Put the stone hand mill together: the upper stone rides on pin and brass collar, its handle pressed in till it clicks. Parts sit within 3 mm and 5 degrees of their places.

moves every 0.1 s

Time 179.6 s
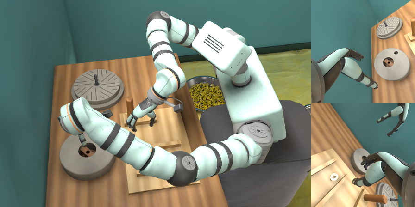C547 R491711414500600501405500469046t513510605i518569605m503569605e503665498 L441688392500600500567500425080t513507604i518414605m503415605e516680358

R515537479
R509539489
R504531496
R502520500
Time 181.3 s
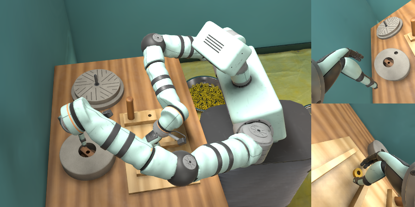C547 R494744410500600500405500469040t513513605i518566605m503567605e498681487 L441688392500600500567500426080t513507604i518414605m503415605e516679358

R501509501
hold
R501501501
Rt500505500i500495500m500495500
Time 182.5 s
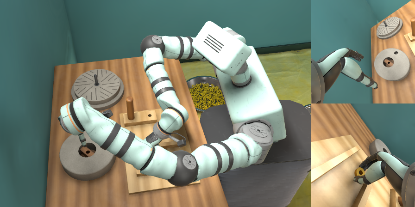C547 R494746410500600500405500469025t512517605i518555605m503555605e498683487 L441688392500600500567500425080t513507604i518414605m503415605e516679358

Rt500503499i500498500m500499500
Rt501507499i500497499m500499499
Rt501512497i500495498m500498498
Rt501515497i499494498m500496499
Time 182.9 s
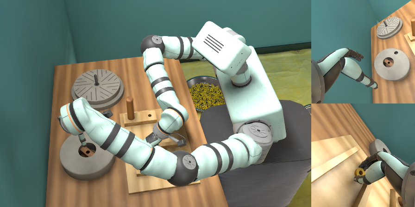C547 R494746410500600500405500469023t513518605i518553605m503555605e498683487 L441688392500600500567500425080t513507604i518414605m503415605e516679358

Rt501514497m500496499
R500501501t501511498
Ri500494498m500495498
Rt500511497
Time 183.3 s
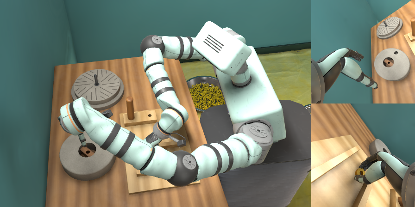C547 R494746410500600500405500469021t513520605i517553605m503555605e498683487 L441688392500600500567500425080t513507604i518414605m503415605e516679358

hold
hold
R501492501t500510498i500496499
R501482501t499508499i500497500m501496499
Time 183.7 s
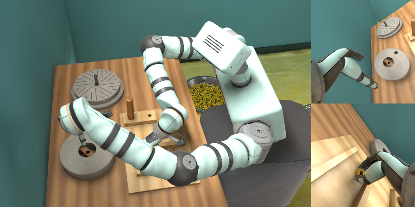C547 R494745410500600500405500469021t513520604i518552605m503555605e498682488 L441688392500600500567500425080t513507604i518414605m503415605e516679358

R501475501
R501471501
R500465501
R500459501
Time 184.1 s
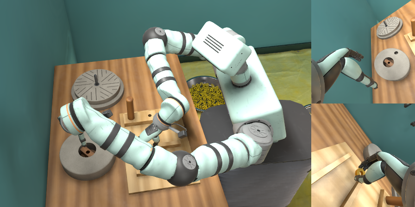C547 R494734410500600500405500469021t512520605i518553606m504555606e500674490 L441688392500600500567500425080t513507604i518414605m503415605e516679358

R499454503
R497453507
R490460518500496500500
R484470529500491500500e492501535
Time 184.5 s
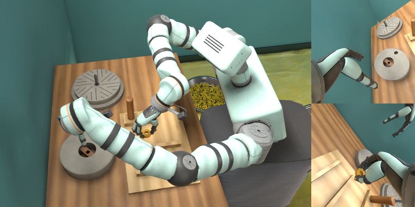C547 R492712413500600500406500467021t512520605i518553606m504555606e503666496 L441688392500600500567500425080t513507604i518414605m503415605e516679358

R478483537500487500500t501509498i499496498
R474493542500486500500t501510498m500495498
R473498544500486500500t501511497i499495498
R473500545501486500500t501512497
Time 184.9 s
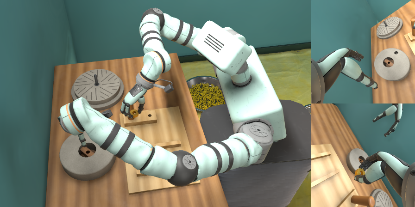C547 R481707431500600499415500448021t512520605i517553605m504555605e498673518 L441688392500600500567500425080t513507604i518414605m503415605e517679358

R473501545501486500500
R473501544500486500500m500494498
R473501544500486500500
R473501545501486500500
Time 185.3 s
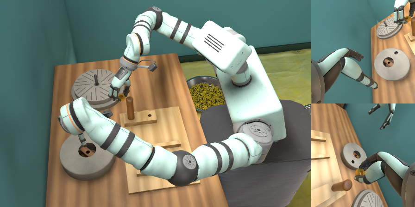C547 R468707450500600499428500431021t512521605i517553605m503555605e499684537 L441688392500600500567500425080t513507604i518414605m503415605e517679358

R473500545501486501500
R473500544500486501500
R473501544500485500500
R473502545501485500500
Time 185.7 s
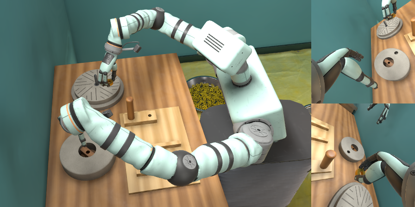C547 R456707469500600499445499417021t512521605i517553605m503555605e502692548 L441688392500600500567500425080t513507604i518414605m503415605e517679358

R473502545501486500500
R474503543500486500500
R475509540500487501500
R478517536501488501500
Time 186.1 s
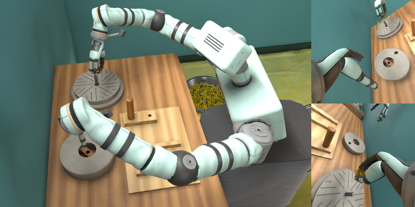C547 R444709488500600499464499407021t512521605i517553605m503555605e503696551 L441688392500600500567500425080t513507604i518414605m503415605e517679358

R483524529501493500500
R488528520
R493524513
R497516507t500509498i500496499
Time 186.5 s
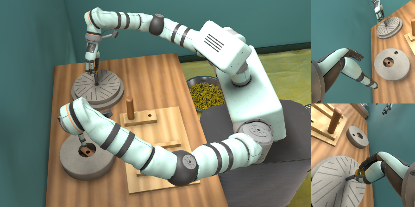C547 R438719497500600499470500405021t512521605i517553605m503555605e502702552 L441688392500600500567500425080t513507604i518414605m503415605e517679358

R499509504t500507498i500497499m501495498
R500505502
R501502501
hold
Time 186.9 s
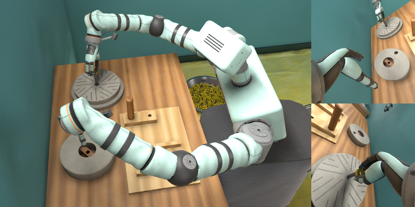C547 R437722498500600500470500405021t512520604i518553605m504555605e503703552 L441688392500600500567500425080t513507604i518414605m503415605e517679358

hold
R501501501
R502503500500500502500
R503504499
R503505499500500502500
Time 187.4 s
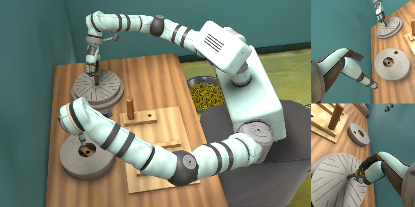C547 R438723498498600500470500405021t512520604i518553605m504555605e503704553 L441688392500600500567500425080t513507604i518414605m503415605e517679358

R502505500
R501505501
R501506501
R501506501
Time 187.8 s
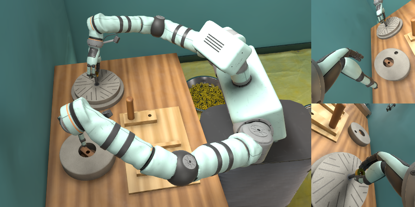C547 R438725498497600500470499405021t512520604i518553605m504555605e504705554 L441688392500600500567500425080t513507604i518414605m503415605e517679358

R501506501
R501505501
R501505501
R501506501
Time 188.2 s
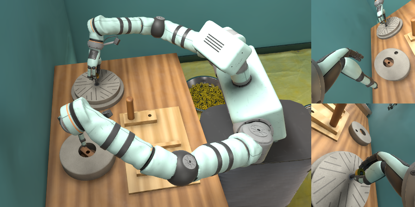C547 R438727497497600500470499405021t512520604i518553605m504555605e504707554 L441688392500600500567500425080t513507604i518414605m503415605e517679358

R501506501
R501506501
R501506501
R501505501
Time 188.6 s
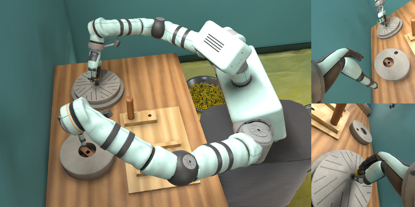C547 R438730498497600500470499405021t512520604i518553605m504555605e504708555 L441688392500600500567500425080t513507604i518414605m503415605e517679358

R501505501
R501506501
R500506501
R500506501
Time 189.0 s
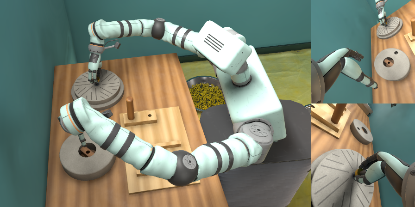C547 R438732498497600500470499405021t512520604i518553605m504555605e504709555 L441688392500600500567500425080t513507604i518414605m503415605e517679358

R501506501
R501505501
R501505501
R501506501
